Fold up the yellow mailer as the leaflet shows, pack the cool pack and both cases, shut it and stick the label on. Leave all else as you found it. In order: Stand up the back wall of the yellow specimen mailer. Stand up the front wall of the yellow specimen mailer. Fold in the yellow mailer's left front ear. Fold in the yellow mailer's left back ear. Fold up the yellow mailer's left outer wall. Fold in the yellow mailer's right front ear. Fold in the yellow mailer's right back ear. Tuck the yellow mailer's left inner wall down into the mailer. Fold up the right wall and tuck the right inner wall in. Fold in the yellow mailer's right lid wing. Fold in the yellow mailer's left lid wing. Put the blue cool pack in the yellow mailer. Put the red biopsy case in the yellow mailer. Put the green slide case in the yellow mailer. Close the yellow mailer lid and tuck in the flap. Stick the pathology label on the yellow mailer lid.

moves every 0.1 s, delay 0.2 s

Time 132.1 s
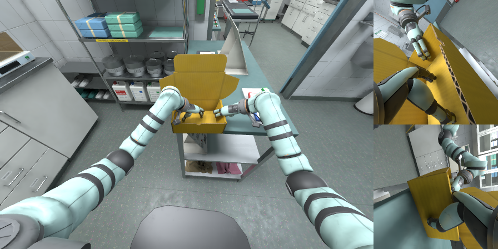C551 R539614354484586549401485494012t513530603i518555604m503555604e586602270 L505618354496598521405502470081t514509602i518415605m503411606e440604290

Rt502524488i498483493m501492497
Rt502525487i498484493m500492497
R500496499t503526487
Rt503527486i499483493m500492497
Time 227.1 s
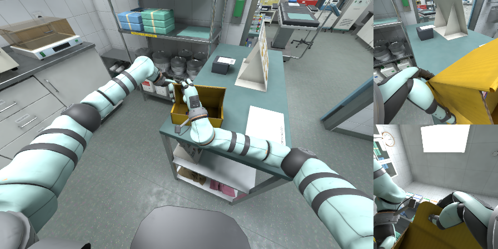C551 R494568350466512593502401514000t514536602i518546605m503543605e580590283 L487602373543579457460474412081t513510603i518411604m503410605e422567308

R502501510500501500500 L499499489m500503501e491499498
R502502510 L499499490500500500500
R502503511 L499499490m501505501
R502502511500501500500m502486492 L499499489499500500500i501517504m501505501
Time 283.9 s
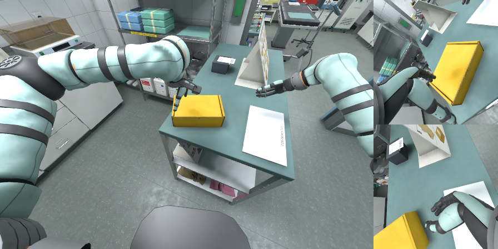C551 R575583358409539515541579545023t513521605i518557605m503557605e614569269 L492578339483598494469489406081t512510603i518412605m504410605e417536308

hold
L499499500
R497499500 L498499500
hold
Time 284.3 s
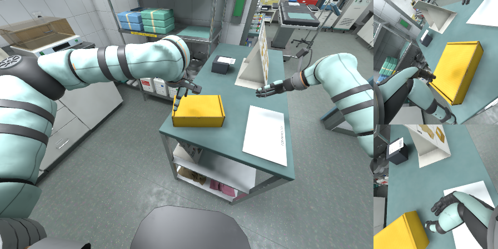C551 R575583358409539515542579545023t513521605i518557605m503557605e614569269 L492578339483598494469489406081t512510603i518412605m504410605e418536308

hold
hold
hold
hold
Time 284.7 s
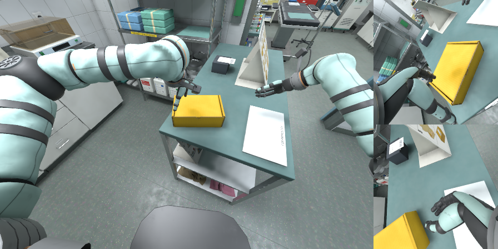C551 R574583359409539515542579545023t513521605i518557605m503557605e614569269 L492578339483598494469489406081t512510603i518412605m504410605e418536308

L499499499
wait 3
B500501499
B501505497
B501511494
B502517489
R496497499 B503523485
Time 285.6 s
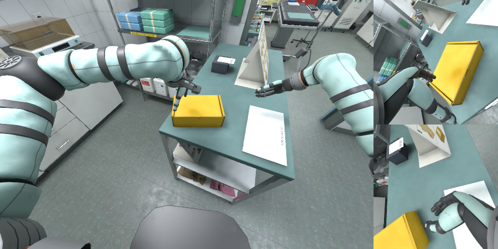C551 R574584359409539515542579545023t513521605i518557605m503557605e613569269 L491578340483598494469489406081t512510603i518412605m504410605e417536308

B504530481
B505536478
B506541474
B507545471
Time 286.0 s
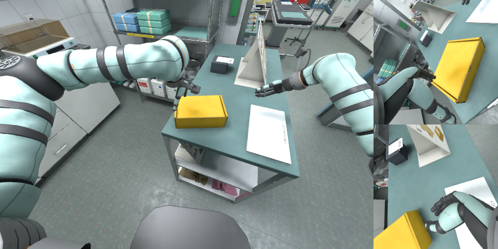C551 R574583359409539515542579545023t513521605i518557605m503557605e613569270 L491578340483598494469489406081t512510603i518412605m504410605e416536308

B508550468
B509555465
B510559462
B510562460
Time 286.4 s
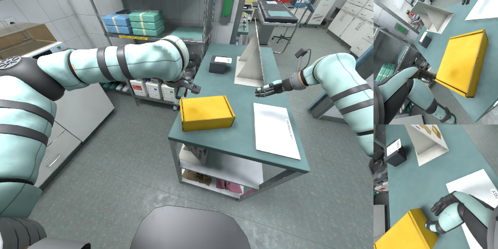C551 R574583359409539515542579545023t513521605i518557605m503557605e613569270 L491578340483598494469489406081t512510603i518412605m504410605e417536308

B510565459
B511567457
B512570455
B512571455
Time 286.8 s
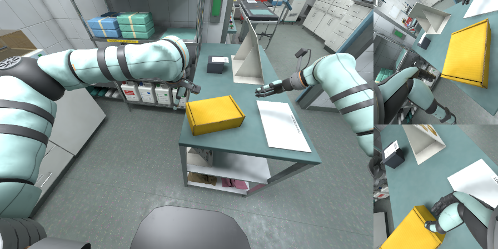C551 R574583359409539515542579545023t513521605i518557605m503557605e614569269 L491578340483598494469489406081t512510603i518412605m504410605e417536308

B512571455
B512571454
B512571454
B512570455
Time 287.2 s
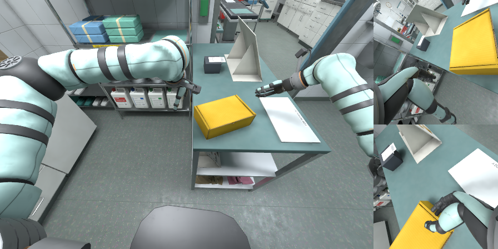C551 R574583359409539515542579545023t513521605i518557605m503557605e614569270 L492578340483598494469489406081t512510603i518412605m504410605e418536308

B511569456
B510566458
B510564459
B510561461
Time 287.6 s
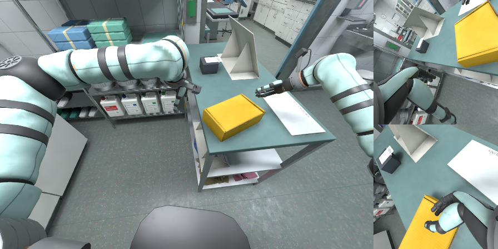C551 R574583359409539515542579545023t513521605i518557605m503557605e614569269 L492578340483598494469489406081t512510603i518412605m504410605e418536308

B509557464
B509553466
B508548469
B507544472
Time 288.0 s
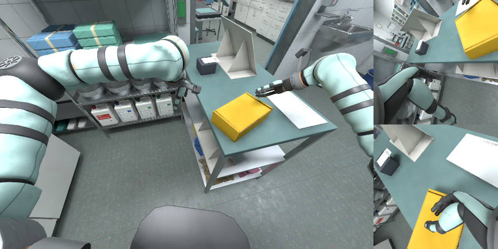C551 R574583359409539515542579545023t513521605i518557605m503557605e614569269 L492578340483598494469489406081t512510603i518412605m504410605e418536308

B505538476
B504533479
B504527483
B503521487
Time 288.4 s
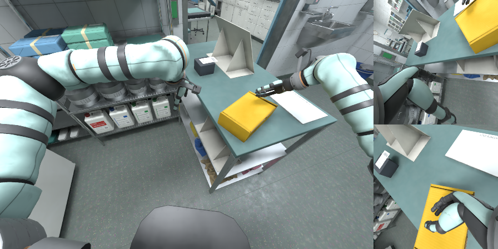C551 R574583358409539515542579545023t513521605i518557605m503557605e615569269 L492578339483598494469489406081t512510603i518412605m504410605e418536308

B502514491
B501508494
B501504497
B504504498
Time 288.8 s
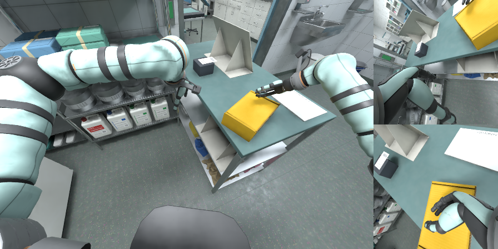C551 R574583358409540515542579545023t513521605i518557605m503557605e615569269 L492578339483598494469489406081t512510603i518412605m504410605e418536308

B509508495
B514514491
B518519488
B523524485
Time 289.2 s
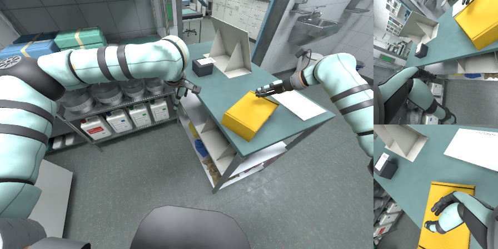C551 R574583359409539515541579546023t513521605i518557605m503557605e613569271 L491578340483598494469489406081t512510603i518412605m504410605e417536309

B528528481
B532533478
B536536476
B540539475
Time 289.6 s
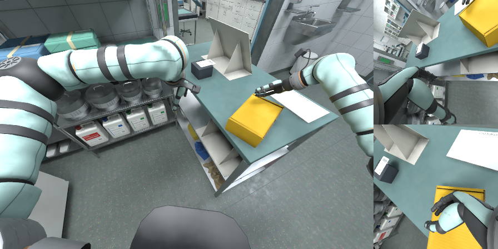C551 R574583359409539515542579545023t513521605i518557605m503557605e614569270 L491578340483598494469489406081t512510603i518412605m504410605e417536309

B543542473
B545545471
B547547469
B549549468
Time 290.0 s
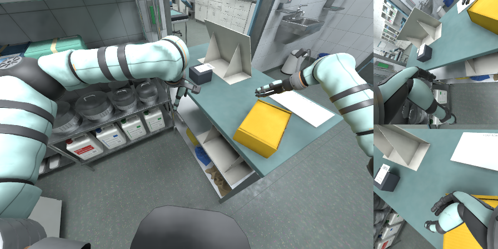C551 R574583359409539515542579545023t513521605i518557605m503557605e613569270 L491578340483598494469489406081t512510603i518412605m504410605e417536309

B550550467
B551550467
B551550467
B551550467
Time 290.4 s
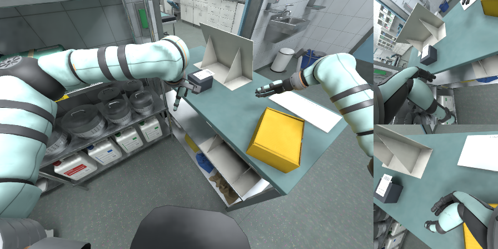C551 R574583359409539515542579545023t513521605i518557605m503557605e614569270 L492578340483598494469489406081t512510603i518412605m504410605e418536309

B549549468
B547547469
B546545471
B543542472
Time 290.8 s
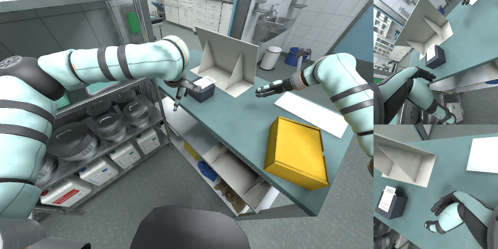C552 R574583359409539515542579545023t513521605i518557605m503557605e614569269 L492578340483598494469489406081t512510603i518412605m504410605e418536308

B540539474
B536536476
B532533479
B528529481
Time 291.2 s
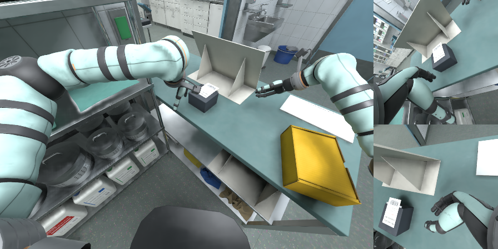C552 R574583358409539515542579545023t513521605i518557605m503557605e615569269 L492578339483598494469489406081t512510603i518412605m504410605e418536308

B524524484
B519519488
B514514491
B509510494
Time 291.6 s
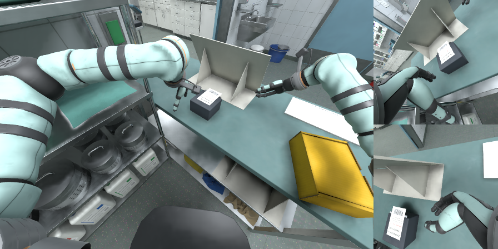C552 R574583358409539515542579545023t513521605i518557605m503557605e615569268 L492578339483598494469489406081t512510603i518412605m504410605e418536308

hold
hold
hold
hold
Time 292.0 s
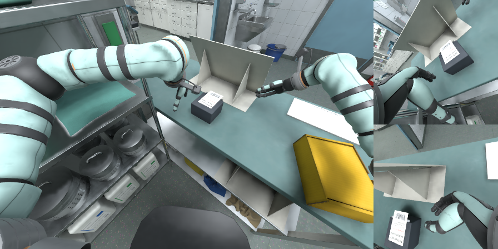C552 R574583358409539515542579545023t513521605i518557605m503557605e615569268 L492578339483598494469489406081t512510603i518412605m504410605e418536307

hold
hold
hold
hold
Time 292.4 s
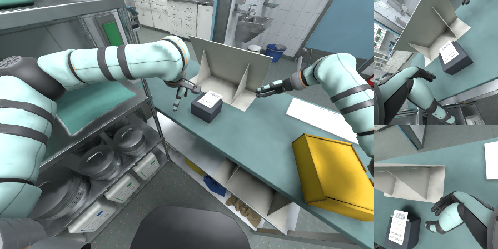C551 R574583359409539515542579545023t513521605i518557605m503557605e614569269 L492578340483598494469489406081t512510603i518412605m504410605e417536308

hold
hold
hold
hold
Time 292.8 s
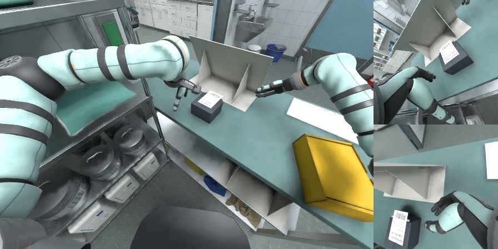C551 R574583359409539515542579545023t513521605i518557605m503557605e614569269 L492578339483598494469489406081t512510603i518412605m504410605e418536308

hold
hold
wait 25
R486508504500499500500
R473518510500498500500
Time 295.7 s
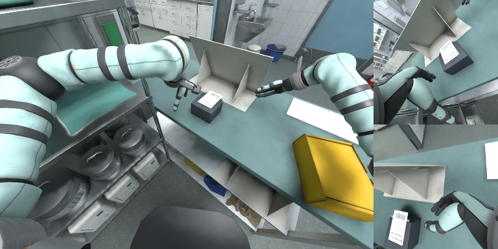C551 R574583359409539515542579545023t513521605i518557605m503557605e614569269 L492578340483598494469489406081t512510603i518412605m504410605e418536308

R467522513500498500500
R467521513500498500500
R468521513500498499500
R469519514
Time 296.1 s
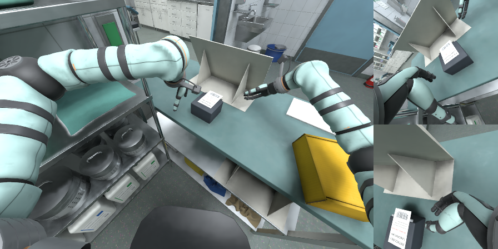C551 R563592363409539512540579546023t513521605i518557605m503557605e609572274 L492578340483598494469489406081t512510603i518412605m504410605e418536308

R471515515500499500500
R474511516
R477507517
R478503516
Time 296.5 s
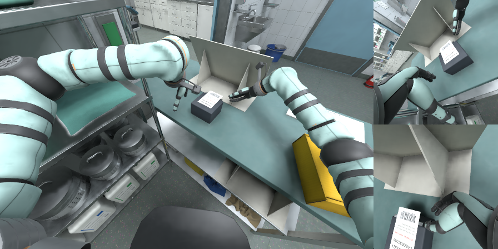C551 R551600370409539510539579547023t513521605i518557605m503557605e598576281 L492578339483598494469489406081t512510603i518412605m504410605e418536308

R479501514
R480499512
R481498507
R483498502
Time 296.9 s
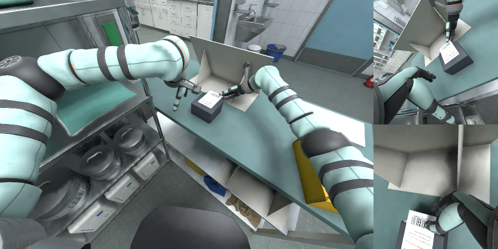C551 R541602377409539510539579547023t513521605i518557605m503557605e588574287 L492578339483598494469489406081t512510603i518412605m504410605e418536308

R491498500
R497497499
hold
R500498498
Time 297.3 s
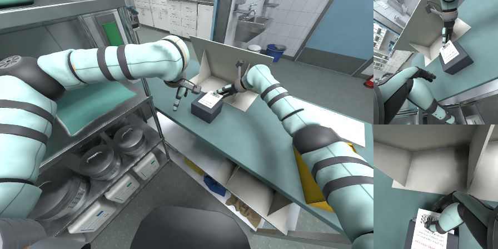C551 R536602379409540510540579547023t513521605i518557605m503557605e583573290 L492578339483598494469489406081t512510603i518412605m504410605e418536308

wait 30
Rt500504500i500498500m500497500
Rt500506500i500496500m500495500
hold
Rt500505500i500496500m500495500
Rt500505500i500496500m500495500
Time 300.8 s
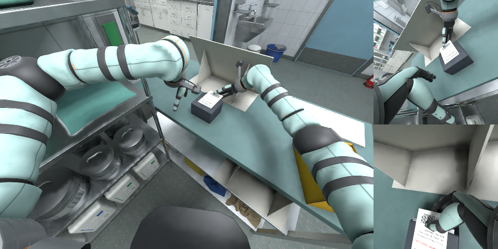C551 R536602379409540510540579547018t513524605i518555605m503555605e583573290 L492578339483598494469489406081t512510603i518412605m504410605e418536308

Rt500505500i500496500m500495500
Rt500505500i500496500m500495500
Rt500505500i500496500m500495500
Rt500505500i500496500m500495500
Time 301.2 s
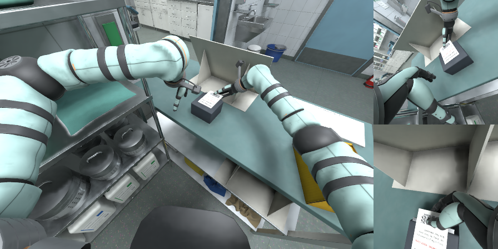C551 R536602379409540510540579547007t513530605i518550605m503549605e583573290 L492578339483598494469489406081t512510603i518412605m504410605e418536308

Rt499500500i500495500m500496500
Rt500504498i500498499m500500499
Rt500509497i500495498m500500499
Rt501514495i499493497m500498499
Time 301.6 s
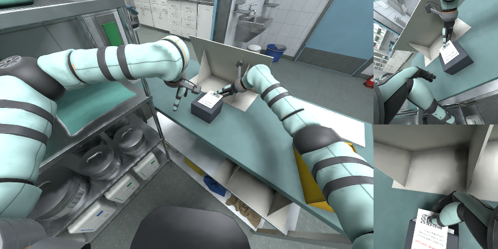C551 R536602379409540510540579547001t513532606i518548606m503543605e583573290 L492578339483598494469489406081t512510603i518412605m504410605e418536308

Rt501515495i499492497m500497499
Ri499491497
Rt500513495i500490496m500498499
hold
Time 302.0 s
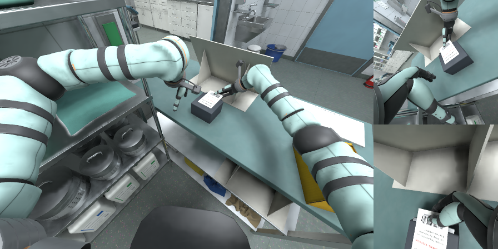C551 R536602379409540510539579547000t514535604i517548606m503542604e583573290 L492578339483598494469489406081t512510603i518412605m504410605e418536308

hold
hold
R500489499
R500479499
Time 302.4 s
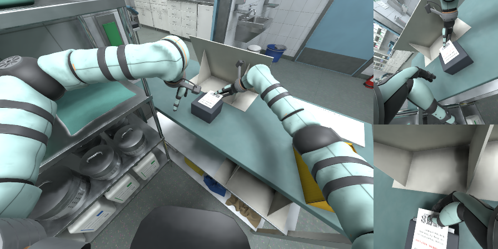C551 R536602379409539510539579547000t514535604i518547605m503541604e583573290 L492578340483598494469489406081t512510603i518412605m504410605e418536308

R500471498
R499467497t500511496i499494498m501497498
R498463496t500508497i499496499
R497461495500501501500
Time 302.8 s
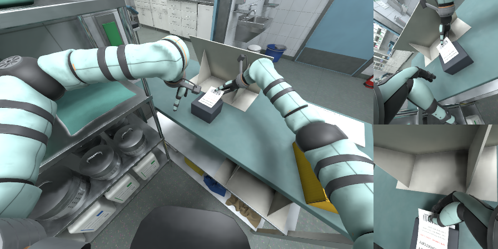C551 R536595379409540510540579547000t513536604i518545605m503543605e584570291 L492578339483598494469489406081t512510603i518412605m504410605e418536308

R495460490497506504500
R493462485494511507500
R492468482491515509500
R492475482490516510500t501510496i500494497
